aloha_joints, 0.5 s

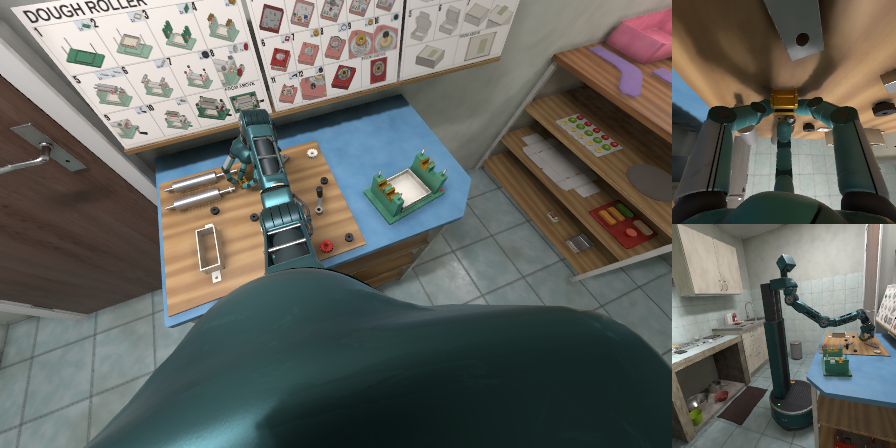R joints 1 46 62 15 -77 -152, 652 98 36, -11 52 -85, -94 23 26, 24, tips 0 -22 152, 19 11 152, -14 8 150. Torso joints 596. Base. Camera 91 -22 652, 45 -16 -88, -34 -94 0
[0.013, 0.810, 1.082, 0.269, -1.339, -2.661, 0.16, 0.000, -0.022, 0.152, 0.019, 0.011, 0.152, -0.014, 0.008, 0.150, 0.596, 0.000, 0.000, 0.000]

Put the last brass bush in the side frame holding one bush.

[0.043, 0.799, 1.224, 0.253, -1.460, -2.609, 0.05, 0.000, -0.016, 0.150, 0.013, 0.008, 0.150, -0.013, 0.007, 0.150, 0.596, 0.000, 0.000, 0.000]
